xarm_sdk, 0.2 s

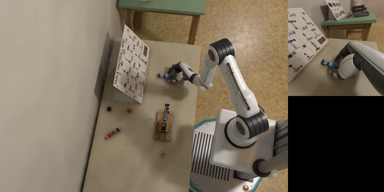R 501 -365 21, 67 16 -73, 24 -97 1, 19, tips 21 38 177, 21 95 178, 9 62 105, -14 57 94, -31 55 85. Base. Camera 404 454 1759, 12 -34 -93, -97 -25 -4
arm.set_servo_cartesian([501.4, -364.9, 21.3, 179.3, -43.2, 14.4])
arm.set_gripper_position(118)
arm.move_thumb(21.3, 38.1, 176.7)
arm.move_index(21.3, 95.1, 178.4)
arm.move_middle(8.9, 61.5, 104.9)
arm.move_ring(-14.0, 56.9, 94.1)
arm.move_little(-30.5, 55.1, 84.7)
base.move(0.0, 0.0, 0.0)

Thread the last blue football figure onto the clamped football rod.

arm.set_servo_cartesian([501.5, -366.5, 21.4, 179.3, -43.2, 14.4])
arm.set_gripper_position(70)
arm.move_thumb(21.3, 43.1, 176.7)
arm.move_index(21.4, 89.1, 178.4)
arm.move_middle(8.7, 61.7, 105.2)
arm.move_ring(-14.0, 56.9, 94.2)
arm.move_little(-30.3, 55.2, 84.5)
base.move(0.0, 0.2, 0.0)
